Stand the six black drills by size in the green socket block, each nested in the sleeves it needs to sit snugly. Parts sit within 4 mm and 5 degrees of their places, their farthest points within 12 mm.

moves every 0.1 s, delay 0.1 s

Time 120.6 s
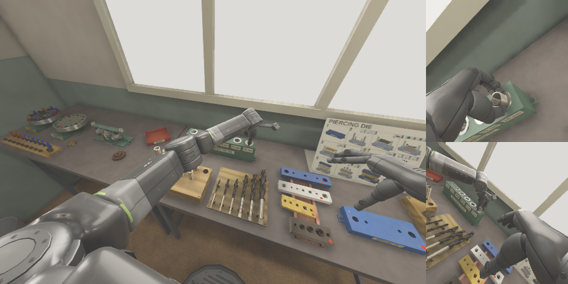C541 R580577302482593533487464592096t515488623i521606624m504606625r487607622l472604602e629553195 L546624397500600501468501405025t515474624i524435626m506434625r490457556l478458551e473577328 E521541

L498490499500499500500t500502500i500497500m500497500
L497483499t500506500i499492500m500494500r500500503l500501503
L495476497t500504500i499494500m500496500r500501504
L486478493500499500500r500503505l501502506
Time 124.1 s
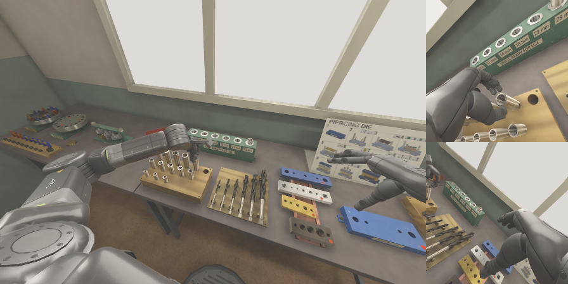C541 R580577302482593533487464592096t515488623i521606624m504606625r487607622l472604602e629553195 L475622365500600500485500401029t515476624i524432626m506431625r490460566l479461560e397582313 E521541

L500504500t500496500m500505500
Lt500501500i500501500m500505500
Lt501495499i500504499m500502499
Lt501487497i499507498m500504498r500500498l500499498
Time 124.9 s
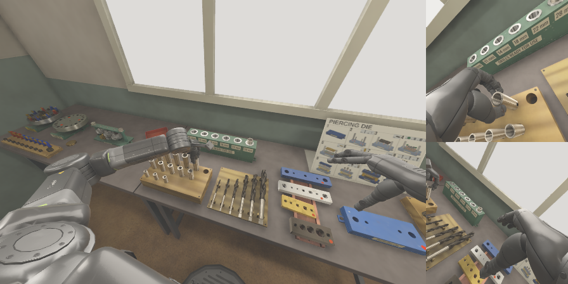C541 R580577302482593533487464592096t515488623i521606624m504606625r487607622l472604602e629553195 L475623365500600500485500401022t515473624i524435626m506435625r490460564l479461557e397583313 E521541

L500477500m500510496l500500498
L499462500500501499500r500500497l500500498
L504450502500503499500
L511446507500504500500i498511497r500499497l500499498
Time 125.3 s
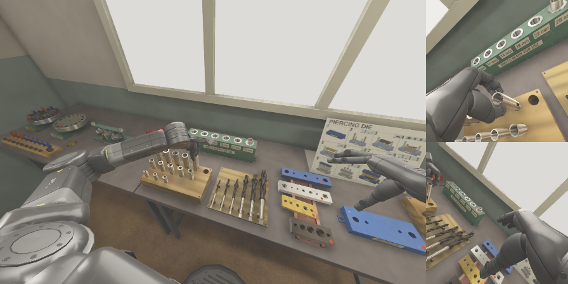C541 R580577302482593533487464592096t515488623i521606624m504606625r487607622l472604602e629553195 L475613365500600500484500401022t515473624i524436626m506435625r490460560l479461554e397579315 E521541

L523452515500504500500
L534462523500504500500
L543473529500504500500r499499498l500499499e547492528
L547481531501504500500e549491525
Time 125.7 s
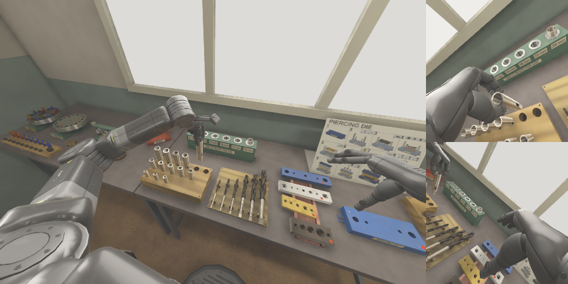C541 R580577302482593533487464592096t515488623i521606624m504606625r487607622l472604602e630553195 L485596372500600500479500402022t515473625i524436626m506435625r490460558l479460552e412575326 E521541

L549487532501504500500e551491522
L549491532501504500500r500498499l500499499
L548493532501504500500
L548495532501504499500
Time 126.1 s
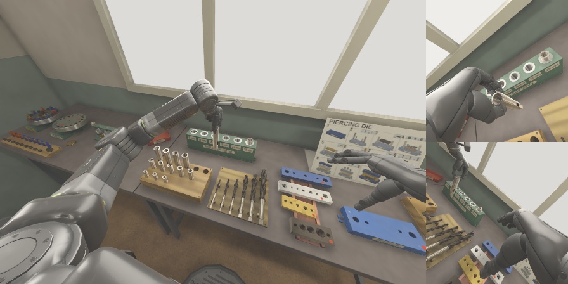C541 R580576302482593533487464592096t515488623i521606624m504606625r487607622l472604602e629553195 L504592385500600500473500404022t515473625i524436626m506435625r490458556l478458551e433571333 E521541

L546497530501503499500
L542499528501502499500
L534499524
L526501519502501500500
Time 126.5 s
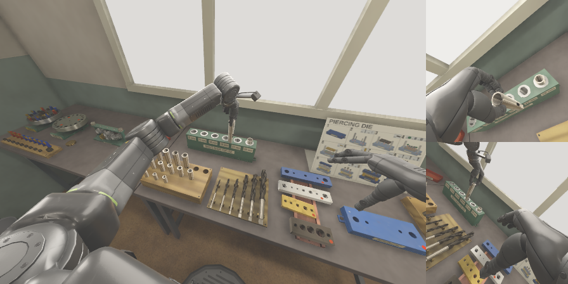C541 R580576302482593533487464592096t515488623i521606624m504606625r487607622l472604602e629553195 L522591396500600499469499405022t515473625i524436626m506435625r490457556l478458551e452567334 E521541

L518502513
L512503509
L507504506
hold
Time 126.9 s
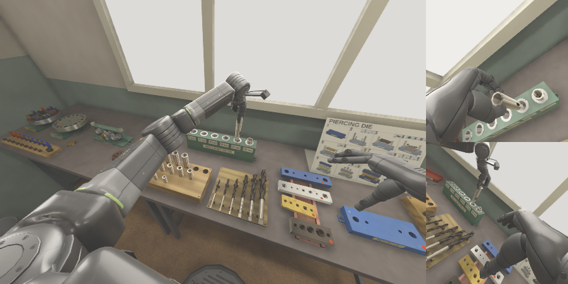C541 R580576302482593533487464592096t515488623i521606624m504606625r487607622l472604602e629552195 L530593402500600501469500405022t515473625i524436626m506435625r490457556l478458551e460565334 E521541

hold
hold
hold
hold
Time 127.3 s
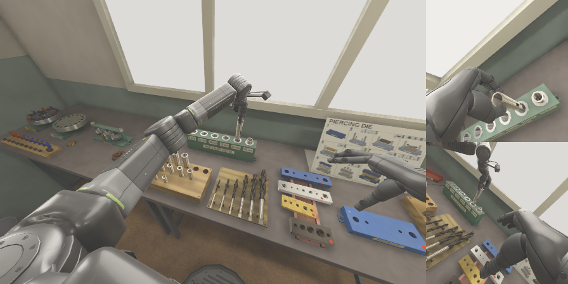C541 R580576302482593533487464592096t515488623i521606624m504606625r487607622l472604602e629552195 L531593402500600501469501405022t515473625i524436626m506435625r490457556l478458551e460565334 E521541

L498497499
hold
hold
L499500498499500500500
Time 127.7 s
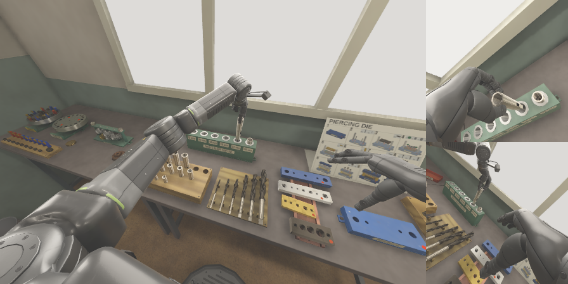C541 R580576302482593533487464592096t515488623i521606624m504606625r487607622l472604602e629553195 L531593402500600501469501405022t515473625i524436626m506435625r490457556l478458551e460565334 E521541

L499503497
L499506497
L499506498
L498503499
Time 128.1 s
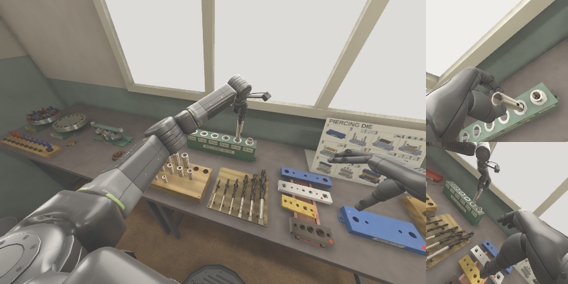C541 R580576302482593533487464592096t515488623i521606624m504606625r487607622l472604602e629553195 L531595401500600500469500405022t515473625i524436626m506435625r490457556l478458551e460566333 E521541

hold
hold
hold
L499504499t502471489i497516494m500513495
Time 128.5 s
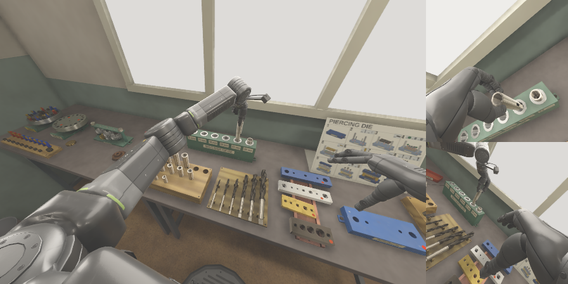C541 R580576302482593533487464592096t515488623i521606624m504606625r487607622l472604602e629553195 L531596401500600500469500405022t515473625i524436626m506435625r490457556l478458551e460567333 E521541

L499511500t503468487i497518493m500514494
L498520500t503467487i497519493m500515494
L497526500e497511498
L497531500m499516493e497514497
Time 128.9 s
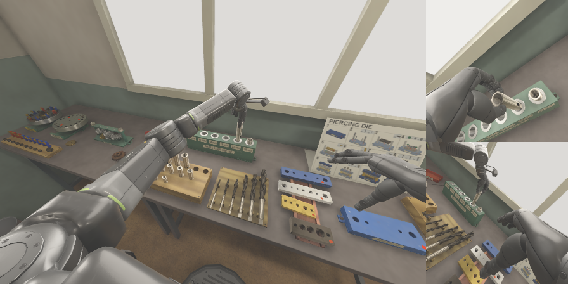C541 R580576302482593533487464592096t515488623i521606624m504606625r487607622l472604602e629552195 L531602402500600500469500405021t515472624i525437626m507435625r490457556l478458551e459570333 E521541

L497534500e499515497
L498537500e500517496
L498536500e501516496
L499531499e501513496
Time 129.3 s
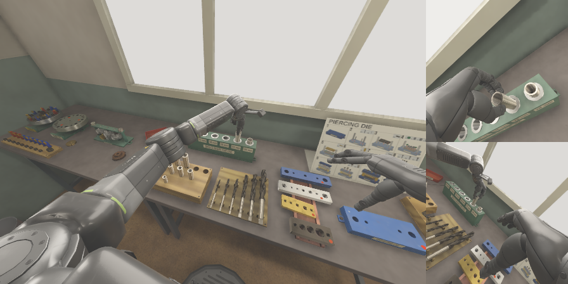C541 R580577302482593533487464592096t515488623i521606624m504606625r487607622l472604602e629553195 L530615402500600500469500405021t514472624i525437626m506435625r490457556l478458551e459576332 E521541

L498524499
L498517499
L498513500
L498508500
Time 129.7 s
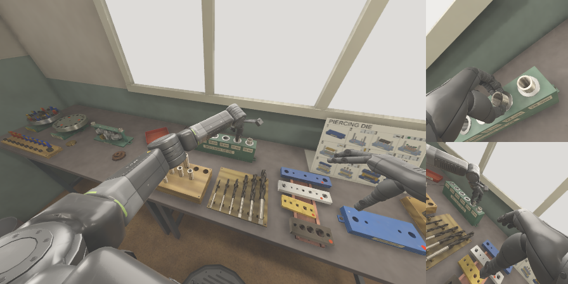C541 R580577302482592533487464592096t515488623i521606624m504606625r487607622l472604602e629553195 L530623402500600500469500405020t514472624i525437625m506436625r490457556l478458551e460579331 E521541

hold
hold
hold
Lt504473491i496515495m500512496
Lt504477493i496513496m501510497
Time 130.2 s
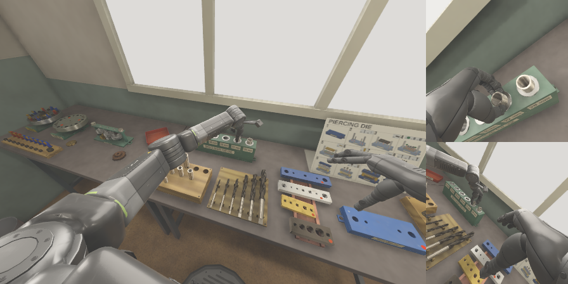C541 R580577302482592533487464592096t515488623i521606624m504606625r487607622l472604602e629553196 L531623403500600501468501405021t514473624i524437626m506436625r490457556l478458551e460579331 E521541

Lt503480494i497511496m501508497
Lt503483495i498510497m500507498
Lt503484496m500506498
Lt503485497i498509498
Lt503486497i498508498m500505499
L498505499t501493498i499504499m500502499
L498501499t500499500i500500499m499500500
L498499499t500501500i500499500m500499500
L498498500t500501500i500498500m500499500
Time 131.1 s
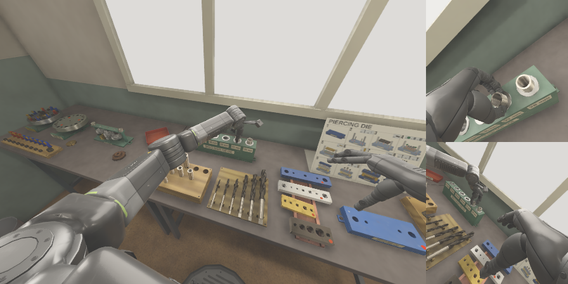C541 R580577302482593533487464592096t515488623i521606624m504606625r487607622l472604602e629553195 L530623402500600500469500405025t514475625i524436625m506435625r490457556l478458551e459579331 E521541

L498494500t500501500i500498500m500498500
L498488499500499500500t500502500i500497500m500497500
L496481497500498500500t501506500i500492500m500494500r500500503l501502502
L491477495500498500500t501504500i500494500r500501504l500501502
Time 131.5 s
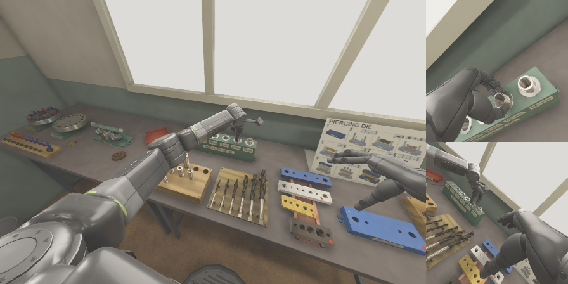C541 R580577302482593533487464592096t515488623i521606624m504606625r487607622l472604602e629553195 L530620402500600500470500405031t514478625i524432626m506431625r490457557l478458551e459578331 E521541

L480480491500497500500t501502500r500502507l501502506
L466488484500495499500l500501505
L453496478500493499500t500499500r500500503l500501503
L446499474499492500500r500500502l500500502
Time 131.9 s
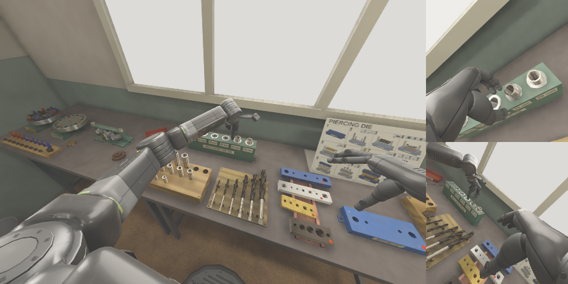C541 R580577302481592533487464592096t515488623i521606624m504606625r487607622l472604602e629553195 L518615396500600501476501403037t515480625i524428626m506428625r490459563l478460557e444580332 E521541

L445500472499492500500i499500500r500500502e444507492
L445501472499492500500l500500502
L445502472499492500500r500500502
L444502472499491500500r500501501
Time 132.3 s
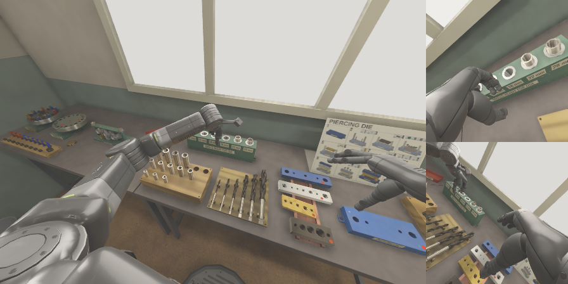C541 R580576302482592533487464592096t515488623i521606624m504606625r487607622l472604602e629553195 L497615386501600500487501401036t515479625i523428626m506428625r490459565l478461559e423583327 E521541

L444502473499492500500l501500501
L444501473499492500500
L446501474499493501500
L450501475500494501500
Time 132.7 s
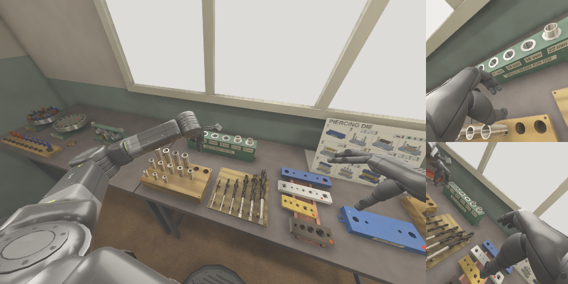C541 R580576302482592533487464592096t515488623i521606624m504606625r487607622l472604602e629553195 L475616375501600500498500400036t515479625i523428626m506428625r490460566l479461560e403582318 E521541

L459502479500495500500
L471501486
L484500492499499500500e486490491
Le495493498
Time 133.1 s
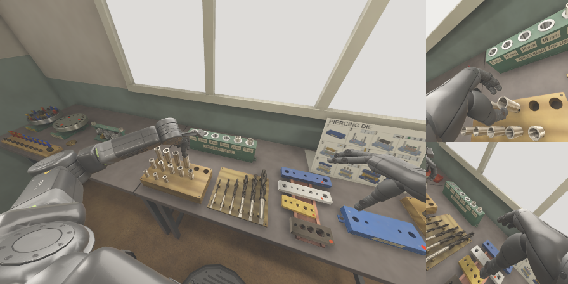C541 R580576302482592533487464592096t515488623i521606624m504606625r487607622l472604602e630553195 L463616369501600501503500400036t515479625i523428626m506428625r490460566l479461560e391577311 E521541

hold
hold
hold
hold
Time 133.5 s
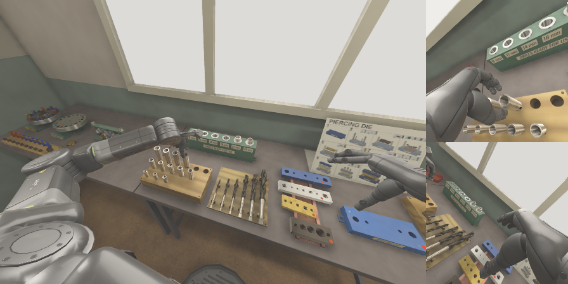C541 R580576302482593533487464592096t515488623i521606624m504606625r487607622l472604602e629553195 L462616369500600500503500400036t515479625i523428626m506428625r490460566l479461560e391576311 E521541

hold
L500500500
L501500501
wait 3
L500503499
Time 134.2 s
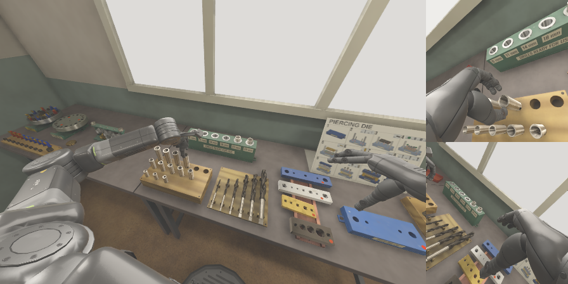C541 R580576302482593533487464592096t515488623i521606624m504606625r487607622l472604602e629553195 L462616369500600500503500400036t515479625i523428626m506428625r490460566l479461560e391577311 E521541

L500507499
L500513499
L500516500500499500500t500496500i500503500m500503500
L500516500t500494500i500506500m500505500
